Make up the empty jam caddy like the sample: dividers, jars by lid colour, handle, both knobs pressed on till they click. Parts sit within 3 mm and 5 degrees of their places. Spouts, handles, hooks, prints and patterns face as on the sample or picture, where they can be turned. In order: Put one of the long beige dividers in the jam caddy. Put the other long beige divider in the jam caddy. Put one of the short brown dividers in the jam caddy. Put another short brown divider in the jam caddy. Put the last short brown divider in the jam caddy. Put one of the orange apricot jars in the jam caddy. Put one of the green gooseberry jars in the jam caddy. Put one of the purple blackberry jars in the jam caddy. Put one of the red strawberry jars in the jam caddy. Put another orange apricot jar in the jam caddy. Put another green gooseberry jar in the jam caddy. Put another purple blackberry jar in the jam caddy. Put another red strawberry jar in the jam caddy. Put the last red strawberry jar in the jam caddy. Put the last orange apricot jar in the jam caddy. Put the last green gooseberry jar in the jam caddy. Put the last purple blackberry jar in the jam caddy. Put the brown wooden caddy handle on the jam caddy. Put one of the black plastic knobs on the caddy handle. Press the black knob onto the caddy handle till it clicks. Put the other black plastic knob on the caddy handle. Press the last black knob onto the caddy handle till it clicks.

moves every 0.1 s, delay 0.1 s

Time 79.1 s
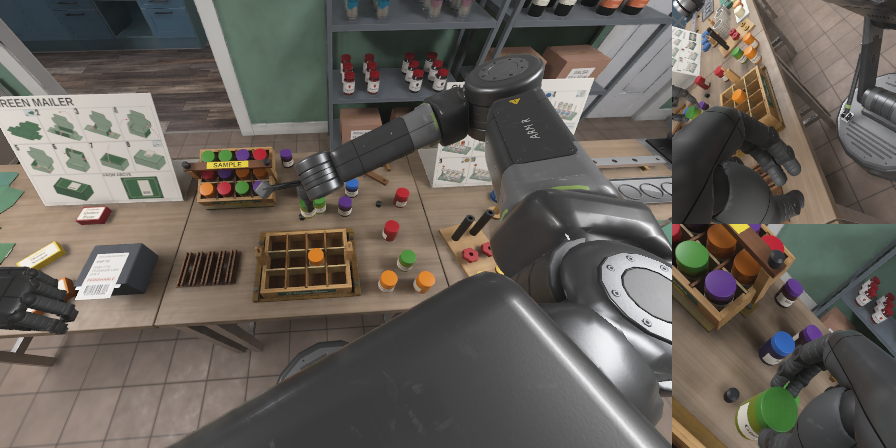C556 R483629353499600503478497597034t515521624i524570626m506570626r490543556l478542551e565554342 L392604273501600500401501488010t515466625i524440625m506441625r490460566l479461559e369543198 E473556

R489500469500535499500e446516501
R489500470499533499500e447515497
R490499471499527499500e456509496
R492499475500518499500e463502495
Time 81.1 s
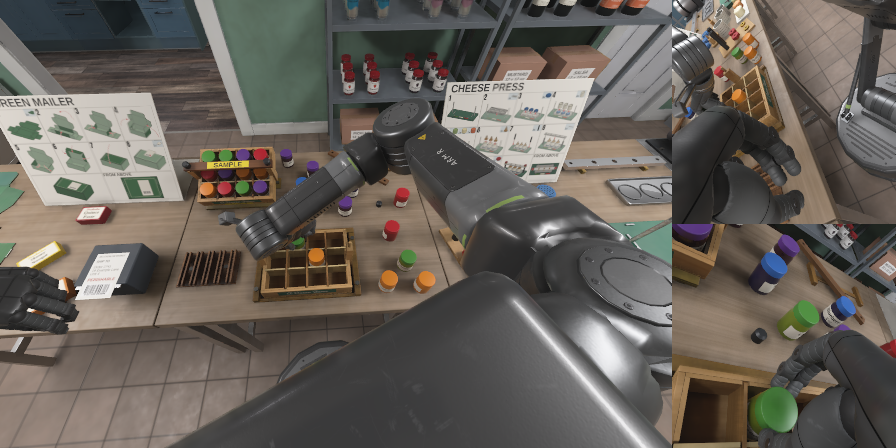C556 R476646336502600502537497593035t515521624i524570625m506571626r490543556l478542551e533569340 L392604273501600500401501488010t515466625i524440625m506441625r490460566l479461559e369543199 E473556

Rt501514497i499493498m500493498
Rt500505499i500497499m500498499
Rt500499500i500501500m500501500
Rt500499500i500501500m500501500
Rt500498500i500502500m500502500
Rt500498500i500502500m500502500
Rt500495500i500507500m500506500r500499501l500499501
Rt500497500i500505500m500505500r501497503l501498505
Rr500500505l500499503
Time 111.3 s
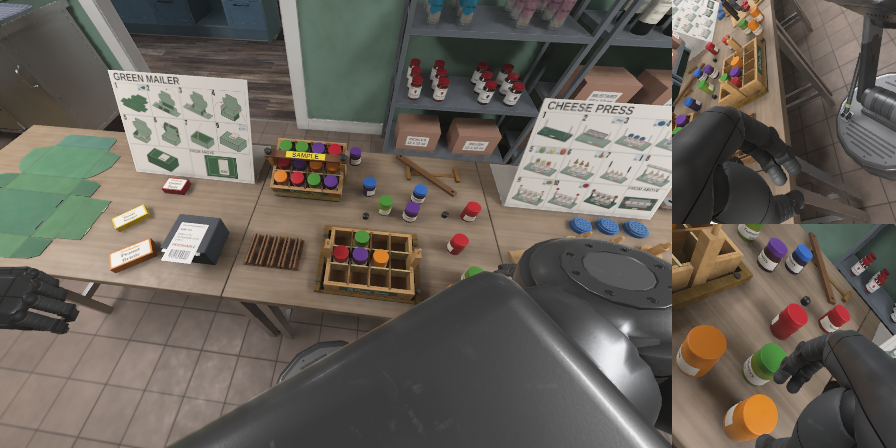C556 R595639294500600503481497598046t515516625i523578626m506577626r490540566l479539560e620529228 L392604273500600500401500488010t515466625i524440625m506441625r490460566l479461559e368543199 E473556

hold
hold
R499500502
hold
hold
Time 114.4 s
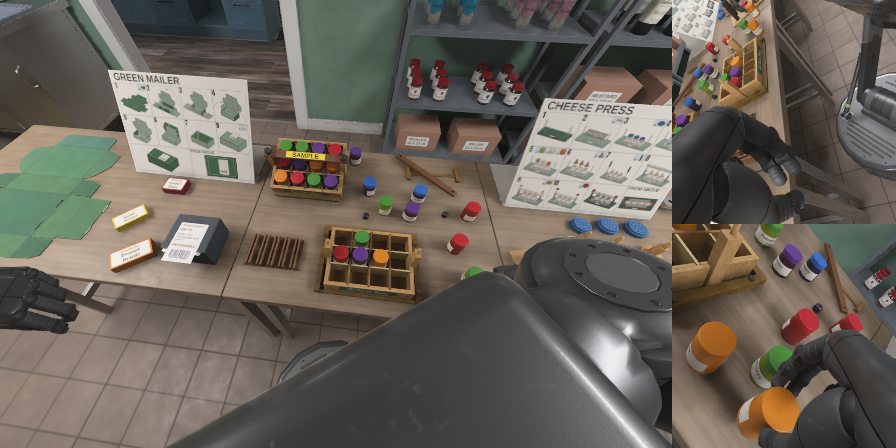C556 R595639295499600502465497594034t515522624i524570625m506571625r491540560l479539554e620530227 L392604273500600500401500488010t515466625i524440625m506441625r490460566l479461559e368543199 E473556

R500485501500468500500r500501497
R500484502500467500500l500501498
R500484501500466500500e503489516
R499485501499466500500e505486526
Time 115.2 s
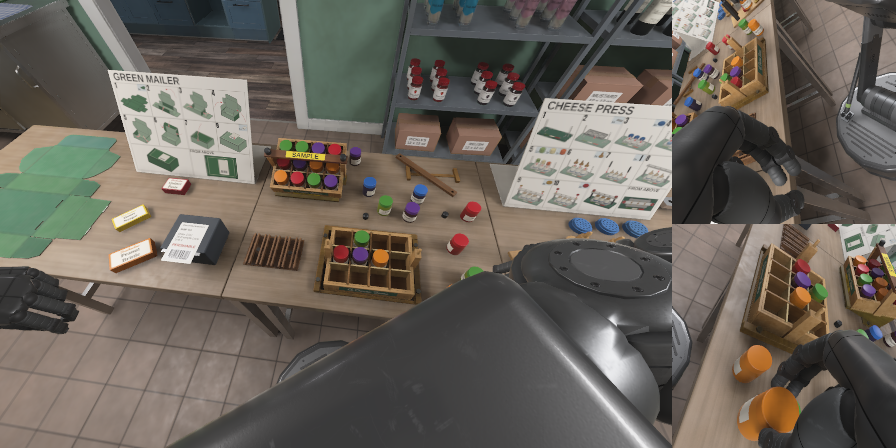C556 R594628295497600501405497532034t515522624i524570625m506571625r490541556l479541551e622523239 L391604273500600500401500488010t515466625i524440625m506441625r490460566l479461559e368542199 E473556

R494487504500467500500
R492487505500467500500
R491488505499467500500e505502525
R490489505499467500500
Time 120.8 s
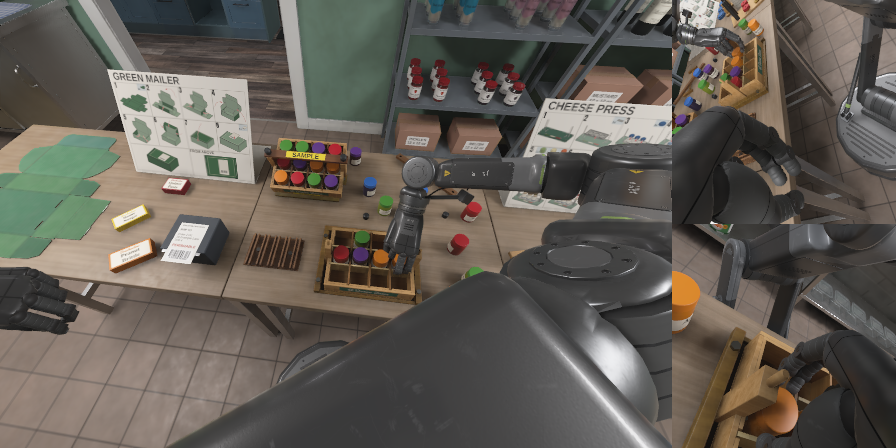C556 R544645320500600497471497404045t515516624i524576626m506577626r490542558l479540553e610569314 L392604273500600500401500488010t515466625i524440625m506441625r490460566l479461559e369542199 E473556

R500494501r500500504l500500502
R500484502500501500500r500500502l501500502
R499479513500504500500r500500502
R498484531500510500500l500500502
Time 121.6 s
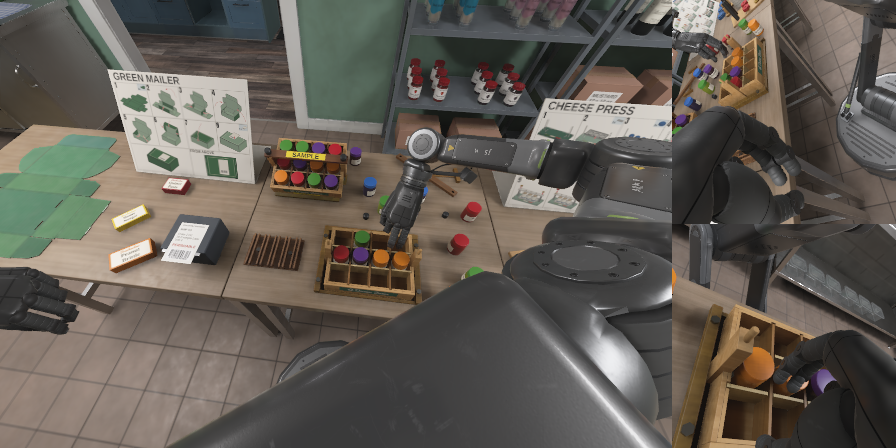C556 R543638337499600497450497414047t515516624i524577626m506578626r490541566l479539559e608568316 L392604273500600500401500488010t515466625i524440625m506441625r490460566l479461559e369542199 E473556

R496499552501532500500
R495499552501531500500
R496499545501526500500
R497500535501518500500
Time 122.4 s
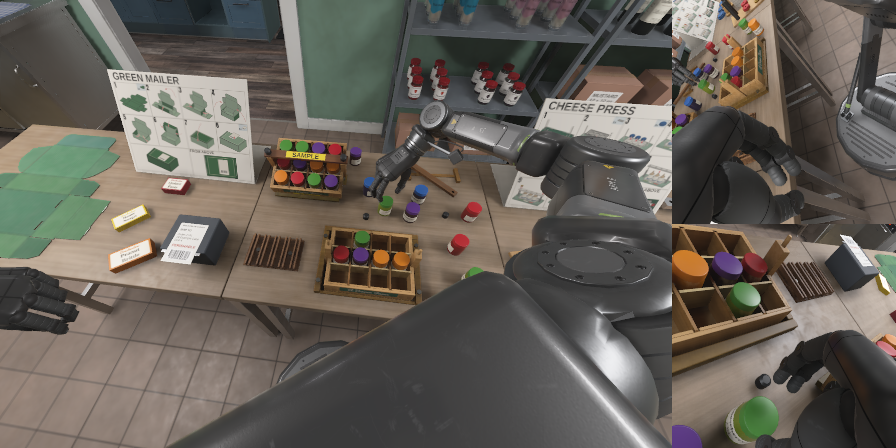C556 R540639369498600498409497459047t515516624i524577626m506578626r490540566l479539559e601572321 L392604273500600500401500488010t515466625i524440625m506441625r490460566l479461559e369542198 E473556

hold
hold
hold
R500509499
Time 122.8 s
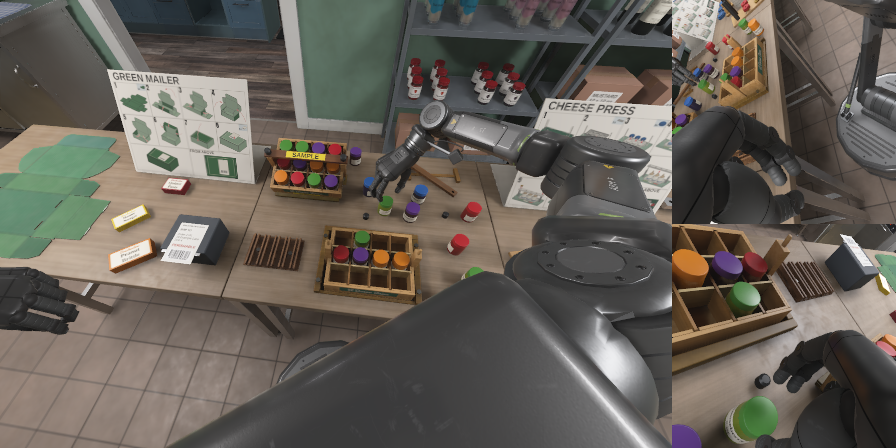C556 R540638369498600499409497458047t515516624i524577626m506578626r490540566l479539559e601572321 L392604273500600500401500488010t515466625i524440625m506441625r490460566l479461559e369542198 E473556

R500518499500501500500
R500522499
R501517499
R501510500
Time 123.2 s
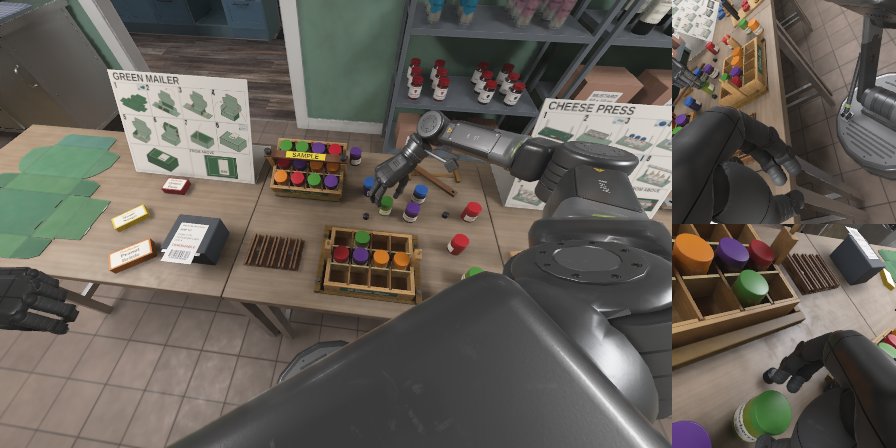C556 R540645369498600498409497459047t515516624i524577626m506578626r490540566l479539559e600574321 L392604273500600500401500488010t515466625i524440625m506441625r490460566l479461559e369542198 E473556

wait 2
R500499499
hold
Rt500505500i500495500m500494500
hold
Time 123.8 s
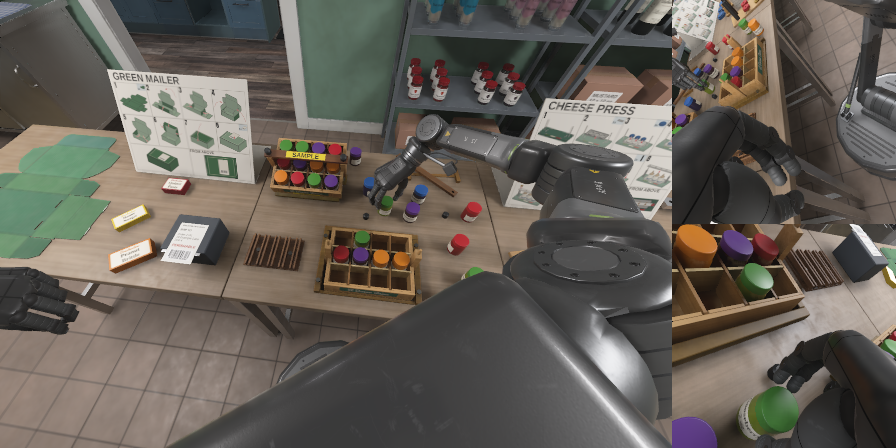C556 R540647369498600499409497459047t515516624i524577626m506578626r490540566l479539559e600575321 L392604273500600500401500488010t515466625i524440625m506441625r490460566l479461559e369542198 E473556

Rt500505500i500494500m500494500
Rt500504500i500494500m500494500
Rt500499500i500494500m500497500
Rt500506499i500497499m500497499
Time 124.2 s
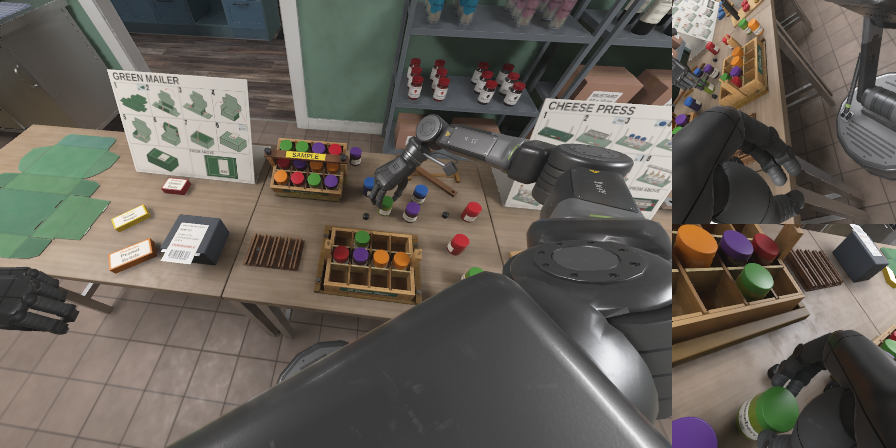C556 R540647369498600499409497459037t515520625i524572626m506572626r490540566l479539559e600575321 L392604273500600500401500488010t515466625i524440625m506441625r490460566l479461559e369542198 E473556

Rt501514497i499496498m500496497r500500497l500501498
Rt501520496i499494498m500493497l501500497
Rr500500497l501501497
Ri499491498m500491497r500500497l501501498e500507497
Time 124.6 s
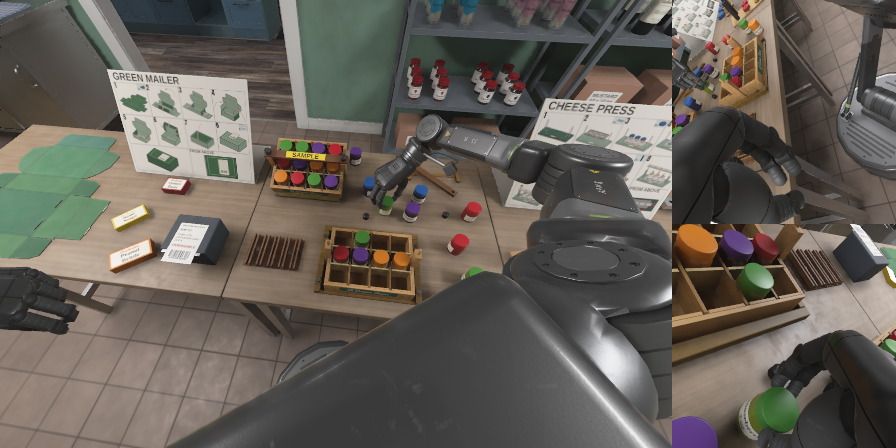C556 R541647369498600499409497459034t515521624i524571625m506571625r490540564l479539558e600575321 L392604273500600500401500488010t515466625i524440625m506441625r490460566l479461559e369542198 E473556

Rr500500497l500500498e499514495
Rr500500497l500500498e498517494
Re498517493
Rr500501497l500501498e497518493
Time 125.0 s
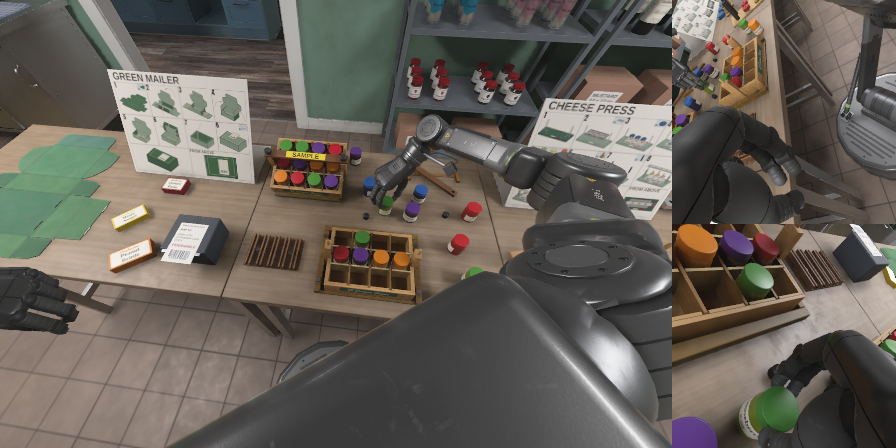C556 R541647369498600499409497459034t515522624i524571625m506571625r491540560l479540555e599580319 L392604273500600500401500488010t515466625i524440625m506441625r490460566l479461559e369542198 E473556

Re495519493
R499498499e494519493
Rm500491498r499501498l500501498e493520493
Re491521493
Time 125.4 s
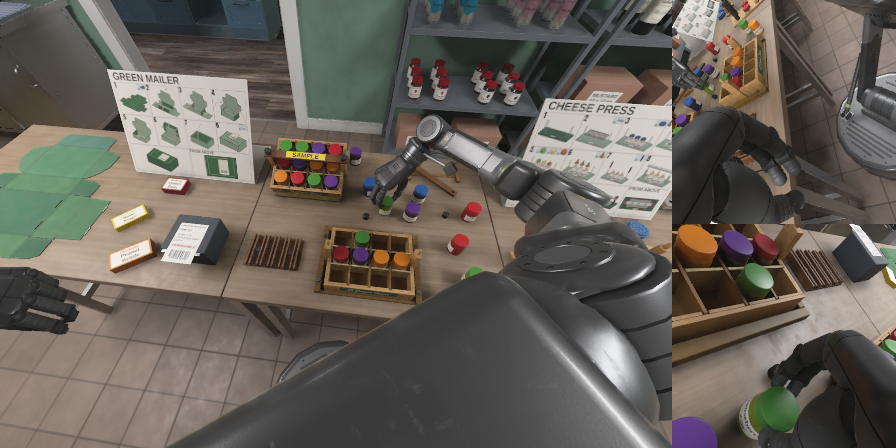C556 R540647369498600499409497459034t515522624i524571625m506571625r491541558l479541553e597587316 L392604273500600500401500488010t515466625i524440625m506441625r490460566l479461559e369542198 E473556

R500499500e489521493
Rr500502499e487521493
Re486521493
Re484521493
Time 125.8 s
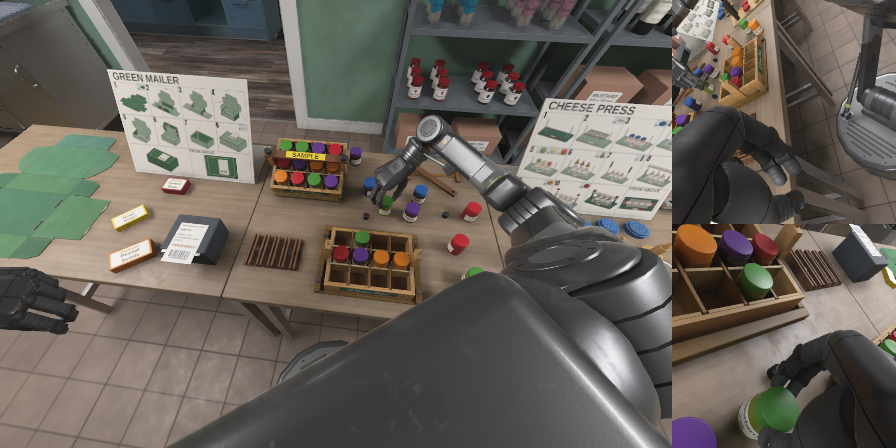C556 R540647369498600499409497459034t515522624i524571625m506570626r490542556l478542551e592598313 L392604273500600500401500488010t515466625i524440625m506441625r490460566l479461559e369542198 E473556

R500496499e486517495
R500487499e496504499
R499477498500501500500
R494470494501506500500
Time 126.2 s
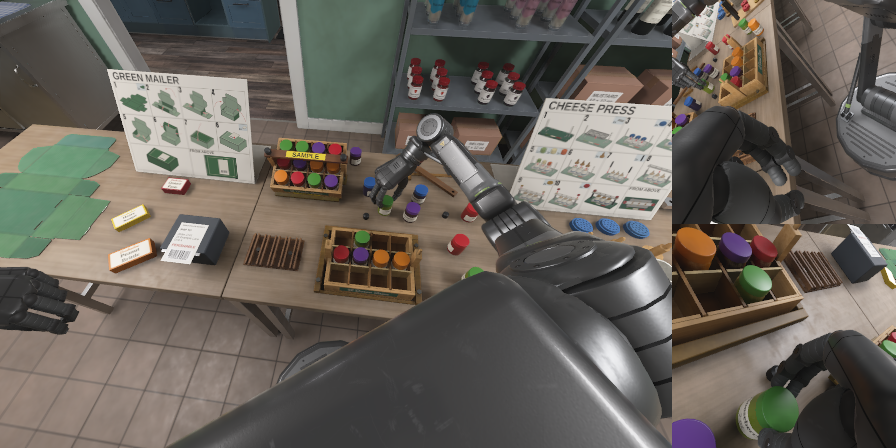C556 R540645368498600498409497459034t515522624i524571625m506570626r490543556l478542551e589602312 L392604273500600500401500488010t515466625i524440625m506441625r490460566l479461559e369542198 E473556

R489469489500512500500
R483474483500520500500
R479480478500527500500e514510476
R475486475500530501500
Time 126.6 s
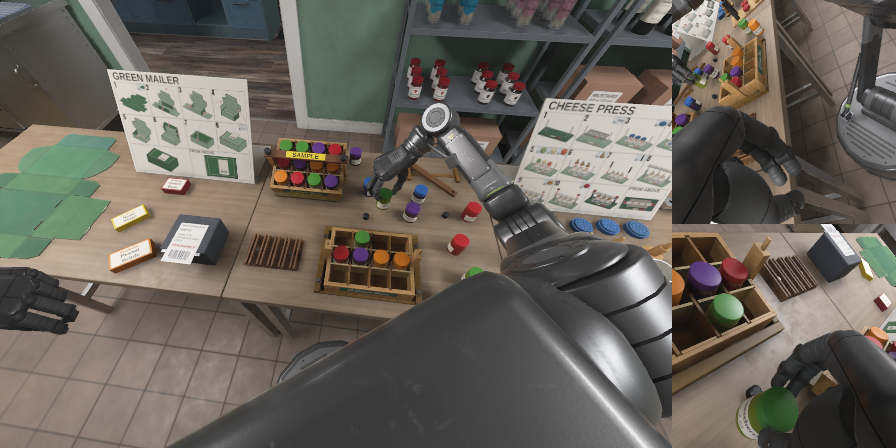C556 R536634365498600500403498474034t515521624i524570625m506570626r490543556l478542551e594601308 L392604273500600500401500488010t515466625i524440625m506441625r490460566l479461559e369542198 E473556

R474490475500531501500e505517472
R473493475500532501500e498521472
R473496474499532500500e492522473
R473498474499531500500e485524475
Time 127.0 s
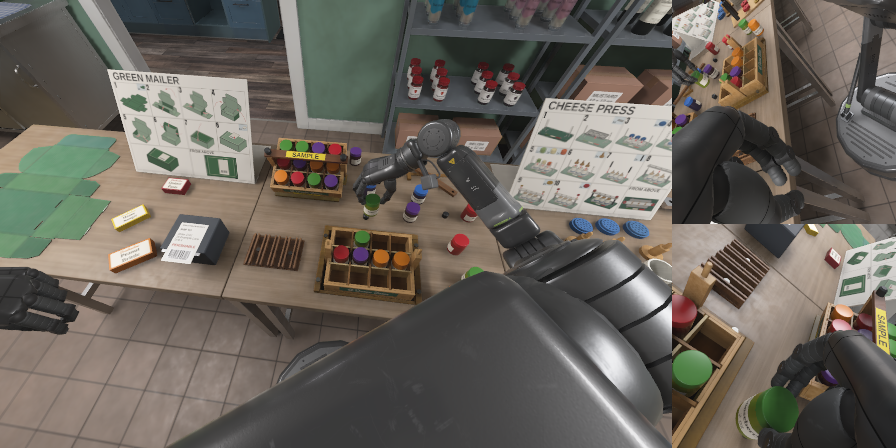C556 R526630355498600501402498518034t515521624i524570625m506570626r490543556l478542551e596608297 L392604273500600500401500488010t515466625i524440625m506441625r490460566l479461559e369542199 E473556

R472499474500530500500e467535471
R473499476500528501500e439548463
R476498478500526501500e419548457
R480498481500520500500e425533461
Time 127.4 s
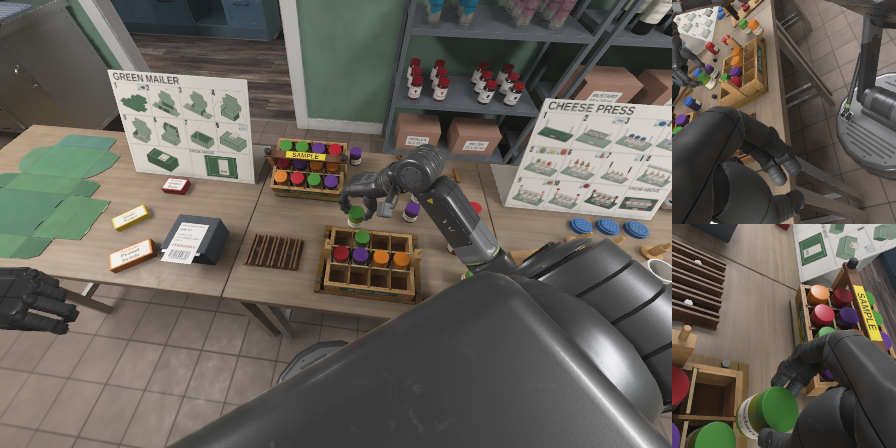C556 R513630344497600502420497560034t515521624i524570625m506570626r490543556l478542551e573627280 L392604273500600500401500488010t515466625i524440625m506441625r490460566l479461559e369542199 E473556

R483499483499514499500e444517470
R489499490499507499500e468507483
R496500496e487503493
hold
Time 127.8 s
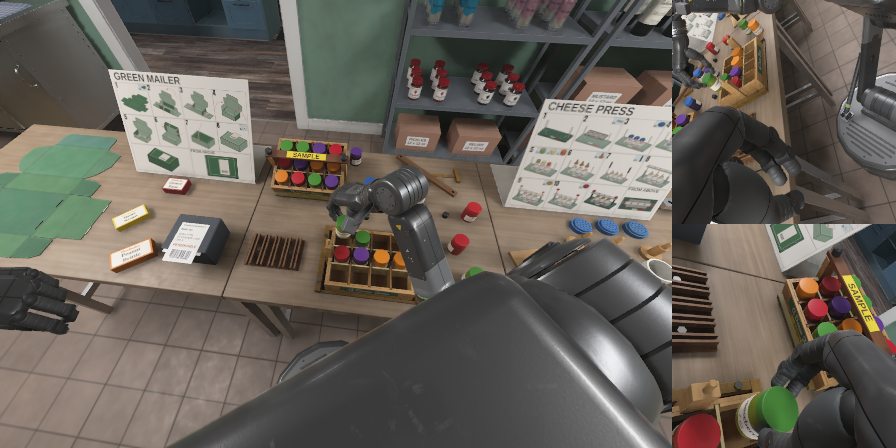C556 R508630338498600502432497573034t515521624i524570625m506570626r490543556l478542551e559632272 L392604273500600500401500488010t515466625i524440625m506441625r490460566l479461559e369543199 E473556

hold
hold
R501505501501499499500
R502512501501497499500
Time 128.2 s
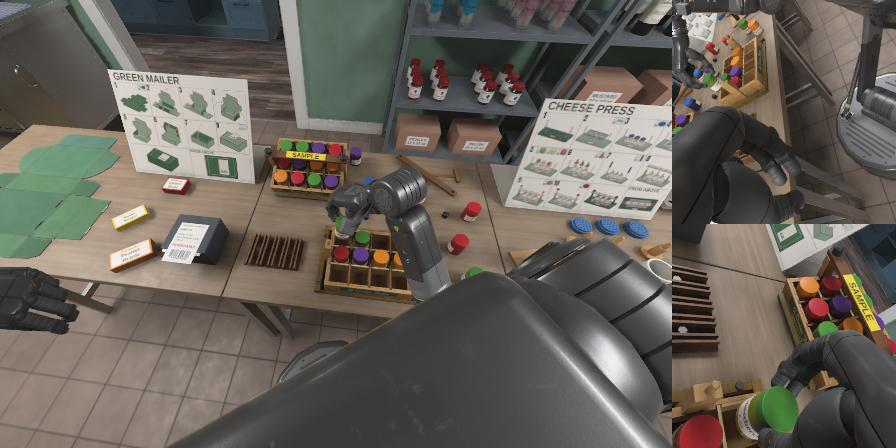C556 R507630338498600502432498573034t515521624i524570625m506570626r490543556l478542551e558632272 L392604273500600500401500488010t515466625i524440625m506441625r490460566l479461559e369542199 E473556

R502520501
R502524501
R501525501
R501522501
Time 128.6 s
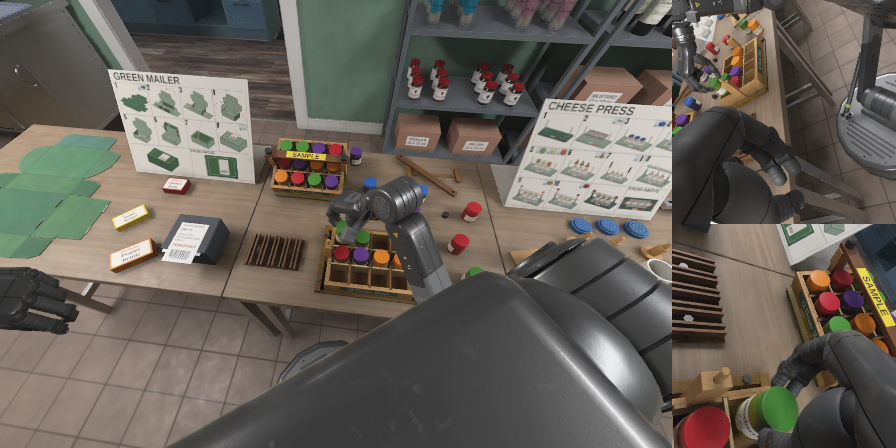C556 R508639338499600502430498572034t515521624i524570625m506570626r490543556l478542551e561632265 L392604273500600500401500488010t515466625i524440625m506441625r490460566l479461559e369542199 E473556

R501517500
R501512500
R500506501
hold
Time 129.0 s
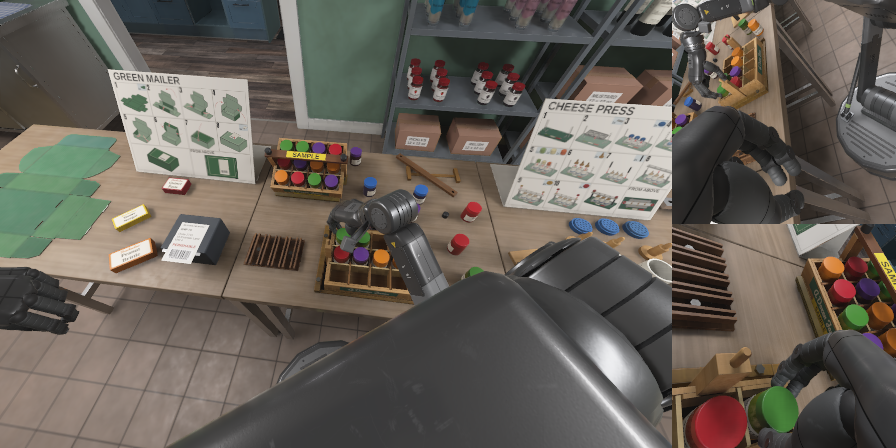C556 R508645338499600502430498572034t515521624i524570625m506570626r490543556l478542551e562632262 L392604273500600500401500488010t515466625i524440625m506441625r490460566l479461559e369542199 E473556

R501499500
hold
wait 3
R501499501
hold
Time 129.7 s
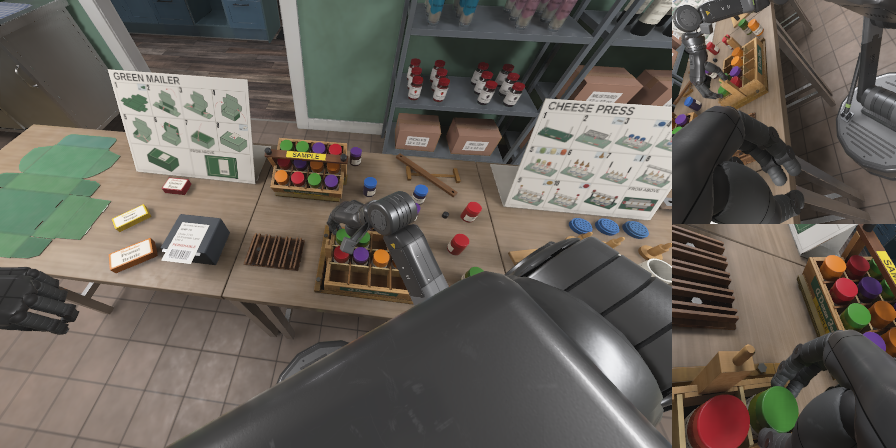C556 R508646338499600502430498572034t515521624i524570625m506570626r490543556l478542551e562632262 L392604273500600500401500488010t515466625i524440625m506441625r490460566l479461559e369542199 E473556

hold
R501500501t501509498i499496499m500495498
Rt501500500i500499500m500499500
Rt500499500i500501500m500501500
Rt500499500i500502500m500502500
Rt499499500i500503500m500503500
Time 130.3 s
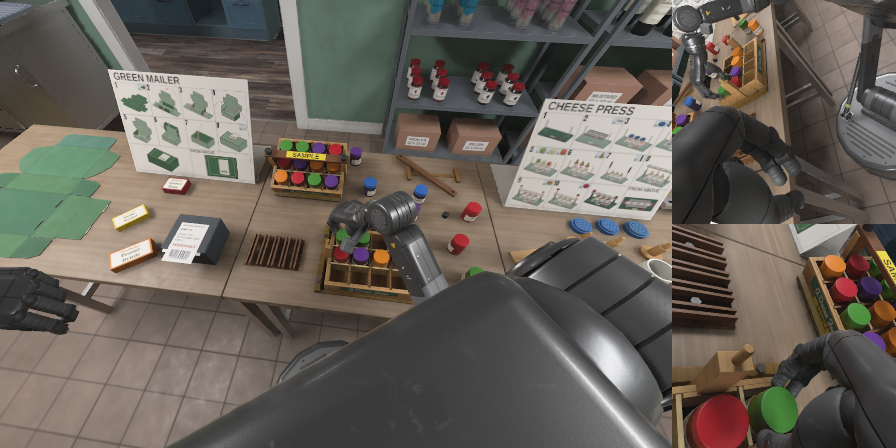C556 R508646339499600502430498572037t516519624i524572625m506571626r490543556l478542551e562632262 L392604273500600500401500488010t515466625i524440625m506441625r490460566l479461559e369542199 E473556

Rt499498500i500503500m500503500
Rt499496500i500504500m500505500r500499504l500499501
Rt500497500l501498505
Rr500498507l500499504
Rl500499503
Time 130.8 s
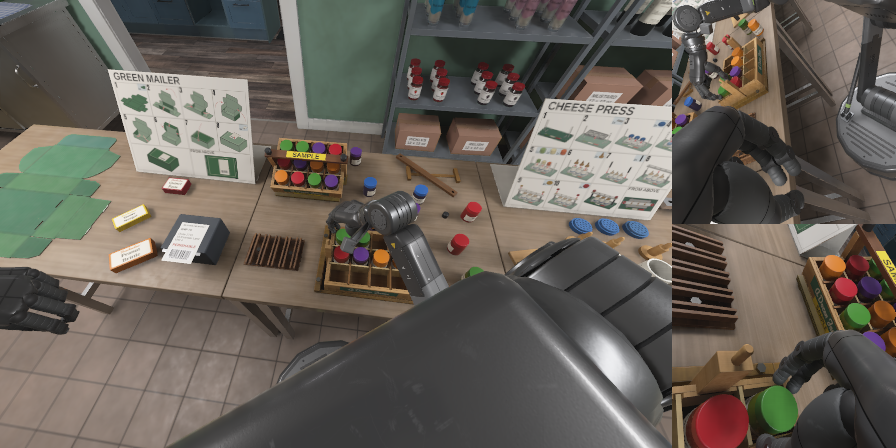C556 R508646339499600502430497572046t515516624i524577625m506577626r490542560l479540555e562632262 L392604273500600500401500488010t515466625i524440625m506441625r490460566l479461559e369542199 E473556

R501494501r500500503l500500502
R502484502r500500502e501500511
R509479512r500500502l500500502
R519483527
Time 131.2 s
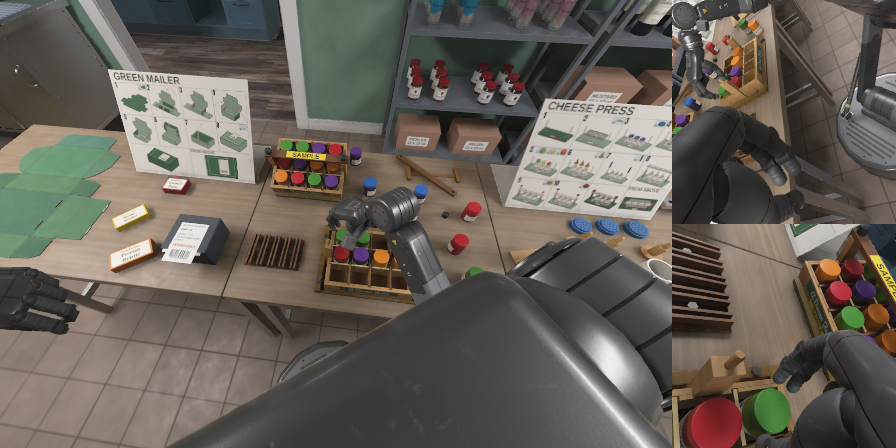C556 R508642339499600502430497572046t515516624i524577625m506578626r490541564l478540557e562632264 L392604273500600500401500488010t515466625i524440625m506441625r490460566l479461559e369542199 E473556

R528491539500501500500r500500502l500500502
R532496545500502500500r500499501
R533499546500503500500
R531499546l501500501
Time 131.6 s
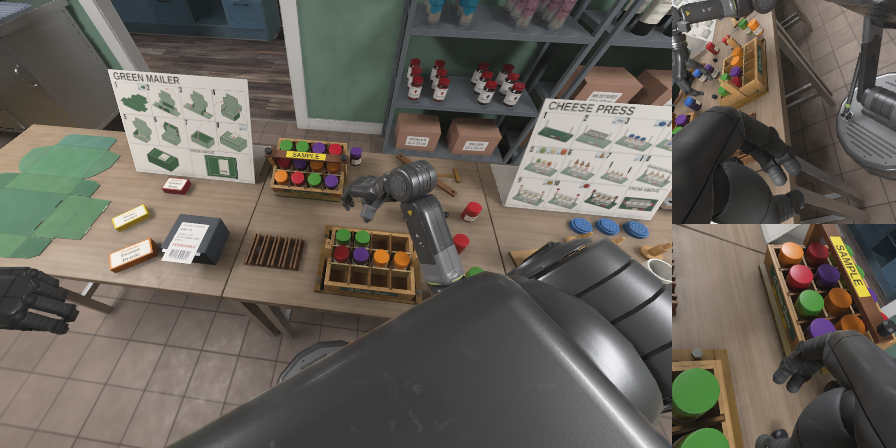C556 R519638355499600502432497573046t515516624i524577625m506578626r490540566l478540559e565630276 L392604273500600500401500488010t515466625i524440625m506441625r490460566l479461559e369542199 E473556

R528500547500502500500
R523499550500503500500l501499501
R516499553500503500500
R510499555500503500500
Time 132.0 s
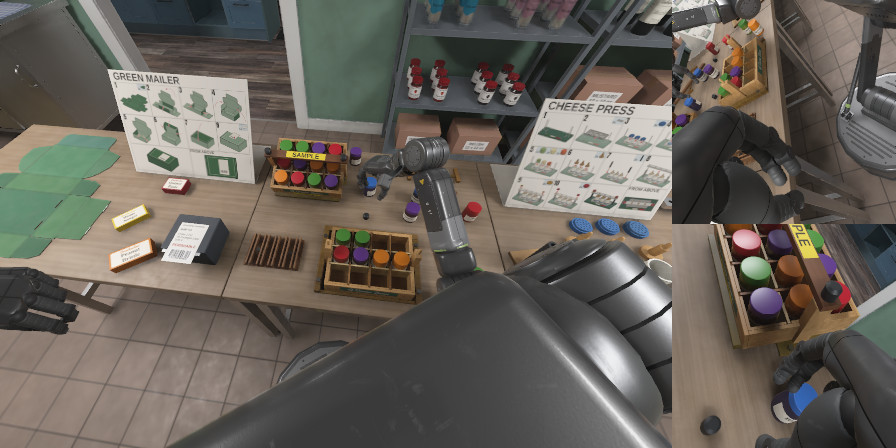C556 R531638377499600502434498576046t515516624i524577625m506578626r490540566l479539560e567624293 L392604273500600500401500488010t515466625i524440625m506441625r490460566l479461559e369542199 E473556

R502500555501503500500
R494500553501503500500
R488499553501503500500
R484499552501503500500
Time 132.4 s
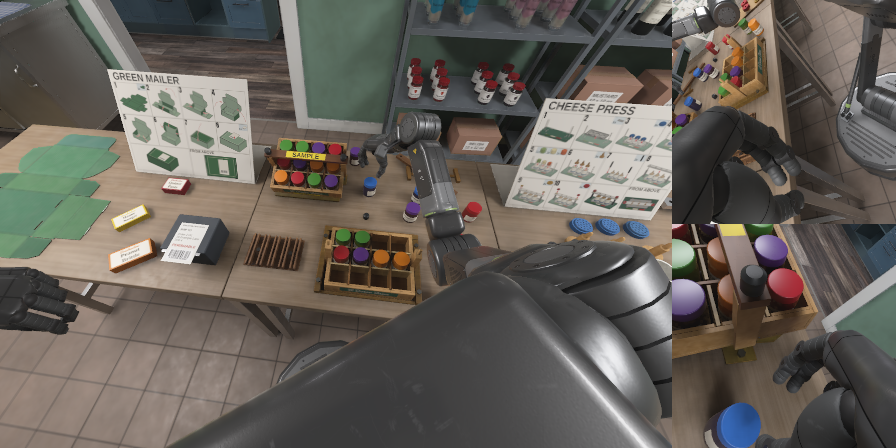C556 R530639397498600501437498578046t515516624i524577625m506578626r490540566l479539560e563618306 L392604273500600500401500488010t515466625i524440625m506441625r490460566l479461559e369542198 E473556

R482499552501503500500
R482499550
R484498543501502500500
R487499532
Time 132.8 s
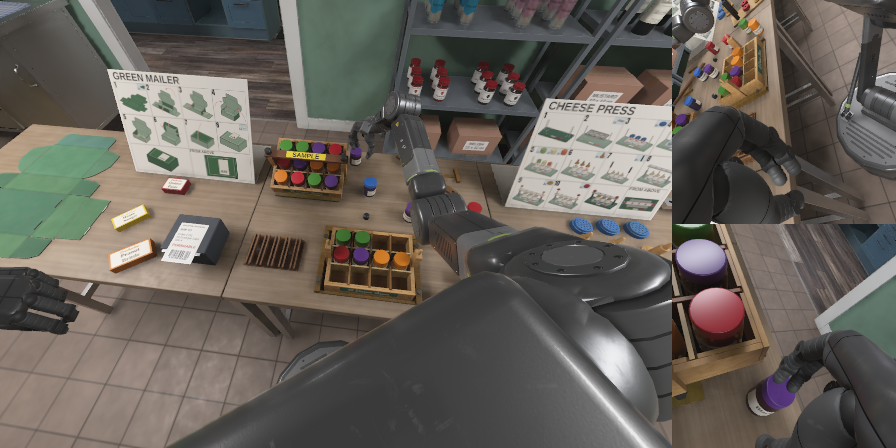C556 R524639418498600501440498580047t515516624i524577625m506578626r490540566l479539560e554605322 L392604273500600500401500488010t515466625i524440625m506441625r490460566l479461559e369542198 E473556

R492499519
hold
hold
hold
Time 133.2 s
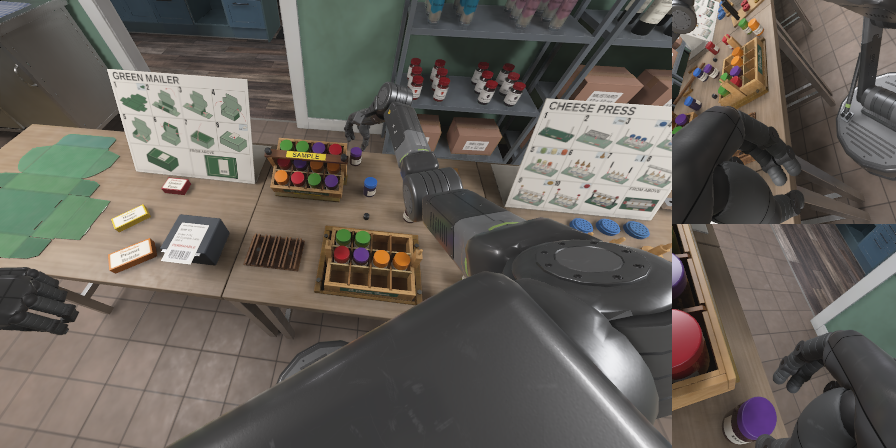C556 R521638425498600502441498580047t515516624i524577625m506578626r490540566l479539560e549595330 L392604273500600500401500488010t515466625i524440625m506441625r490460566l479461559e369542198 E473556

hold
hold
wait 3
R500499498
hold
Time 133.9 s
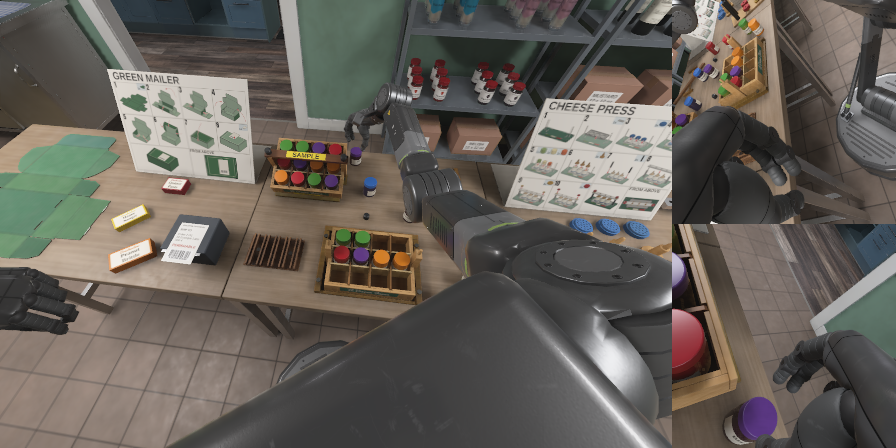C556 R521639425498600502441497580047t515516624i524577625m506578626r490540566l479539560e549596330 L392604273500600500401500488010t515466625i524440625m506441625r490460566l479461559e369542198 E473556

R501499499
hold
R501500500
R501508499
R502517499
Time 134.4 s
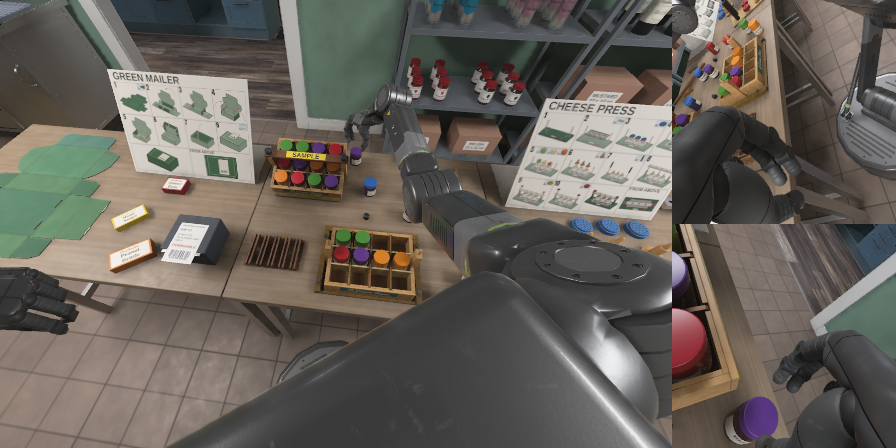C556 R521640424498600502441497580047t515516624i524577625m506578626r490540566l479539560e549596329 L392604273500600500401500488010t515466625i524440625m506441625r490460566l479461559e369542198 E473556

R502520499
R501517500
R501510500
hold
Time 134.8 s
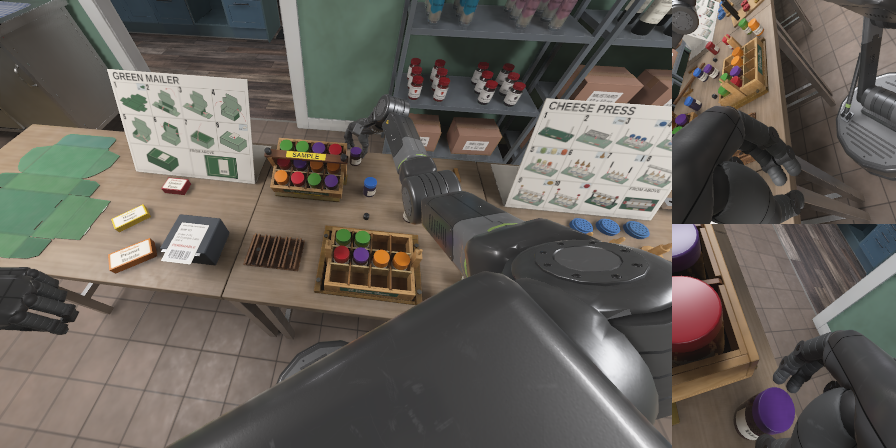C556 R521647424498600502441498580047t515516624i524577625m506578626r490540566l479539560e549596329 L392604273500600500401500488010t515466625i524440625m506441625r490460566l479461559e369542198 E473556

hold
R501498499
hold
Re506499501
Re513497502
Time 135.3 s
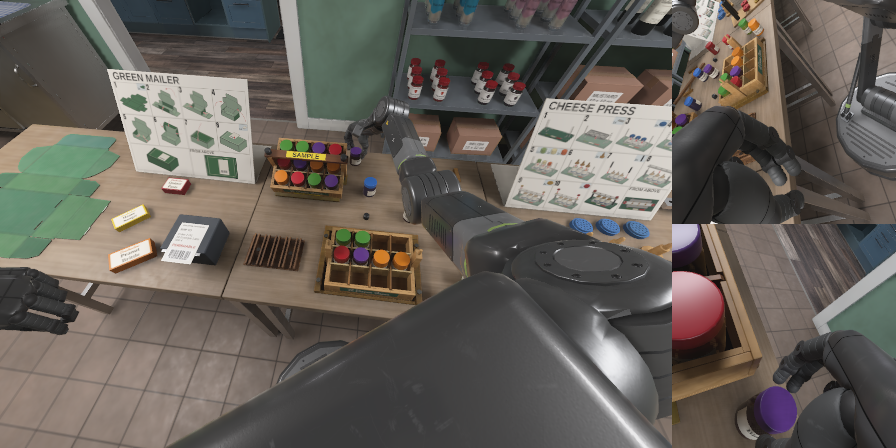C556 R521647424498600502441497580047t515516624i524577625m506578626r490540566l479539560e549597329 L392604273500600500401500488010t515466625i524440625m506441625r490460566l479461559e369542198 E473556

Re516495503
Re517493503
Re516492504
Re515491504
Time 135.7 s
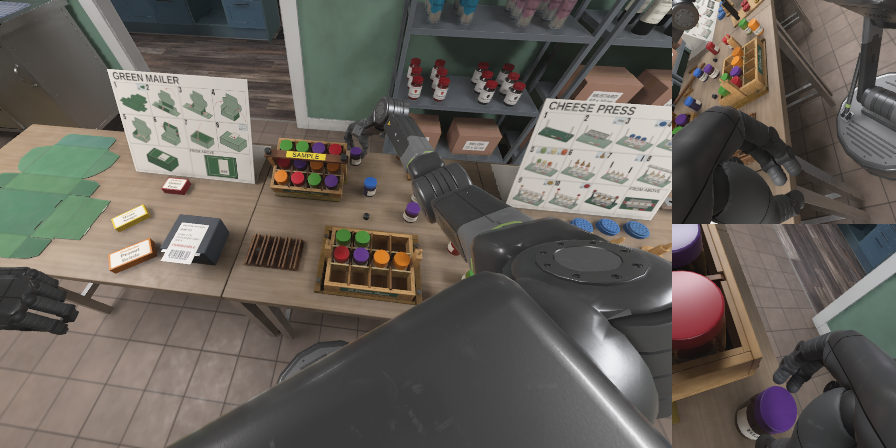C556 R521647424499600502441498580047t515516624i524577625m506578626r490540566l479539560e554595330 L392604273500600500401500488010t515466625i524440625m506441625r490460566l479461559e369542198 E473556

R500499499e514490504
R500499499e513489505
Re512488505
Re510487505
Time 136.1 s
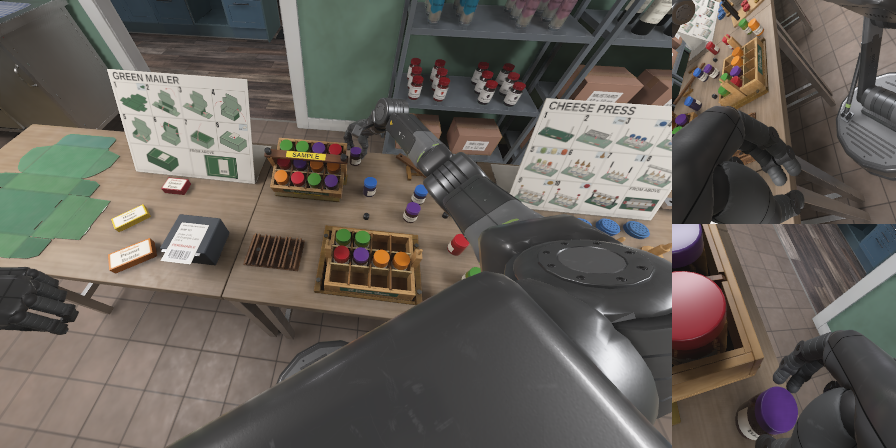C556 R521647424499600502441498581047t515516624i524577625m506578626r490540566l479539560e560591332 L392604273500600500401500488010t515466625i524440625m506441625r490460566l479461559e369542198 E473556

Re509487505
Re508487505
Re507487505
Re505486505
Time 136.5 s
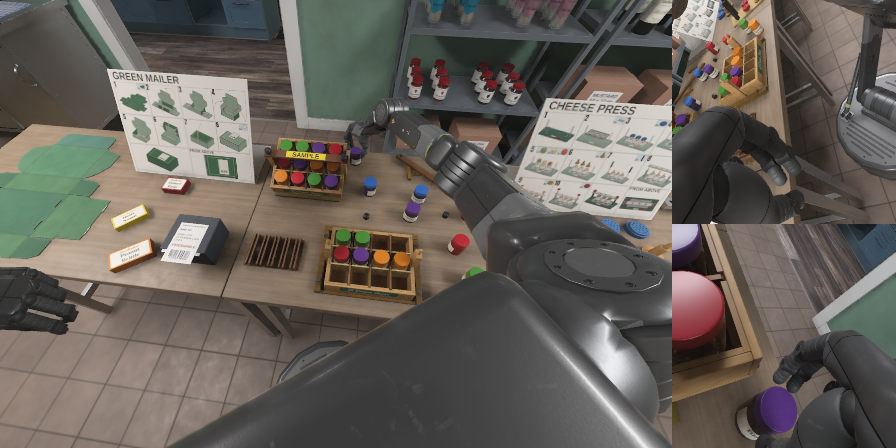C556 R521647424499600502441498581047t515516624i524577625m506578626r490540566l479539560e564585334 L392604273500600500401500488010t515466625i524440625m506441625r490460566l479461559e369542198 E473556

Re504485505
Re503486505
Re502486505
Re501486505
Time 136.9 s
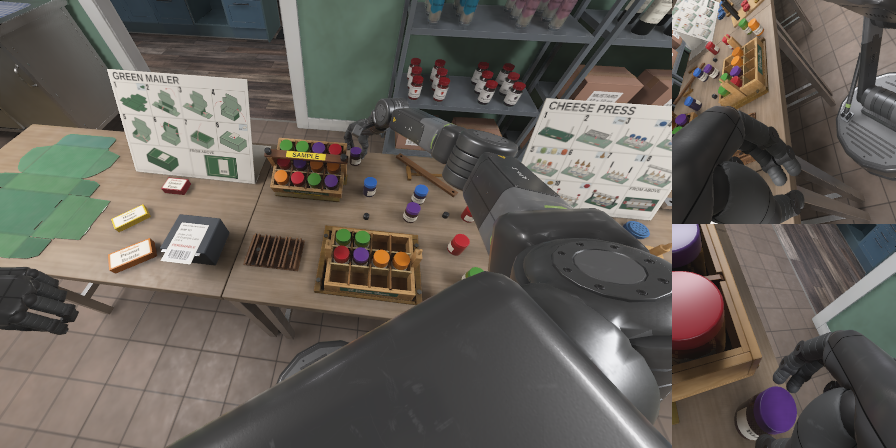C556 R521647424499600502441497581047t515516624i524577625m506578626r490540566l479539560e566580336 L392604273500600500401500488010t515466625i524440625m506441625r490460566l479461559e369542198 E473556

Re500486504
Re499487504
R501499499e498487504
Re497487504
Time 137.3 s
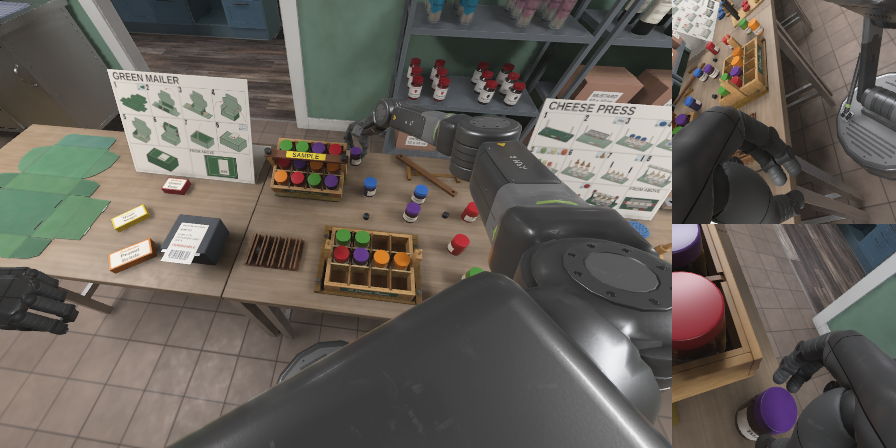C556 R521647424498600502441497580047t515516624i524577625m506578626r490540566l479539560e567574338 L392604273500600500401500488010t515466625i524440625m506441625r490460566l479461559e369542198 E473556

Re496487504
Re495487504
Re495488503
Re494489503
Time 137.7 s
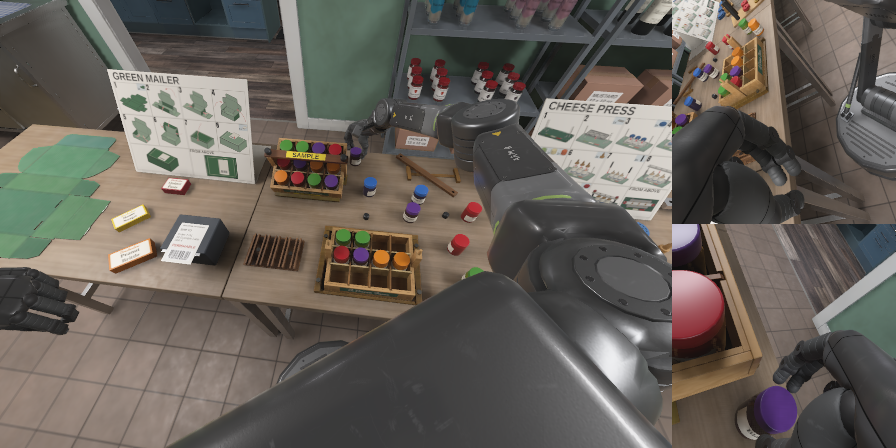C556 R521647424498600502441497581047t515516624i524577625m506578626r490540566l479539560e565568340 L392604273500600500401500488010t515466625i524440625m506441625r490460566l479461559e369542198 E473556

hold
Re496493501
hold
hold
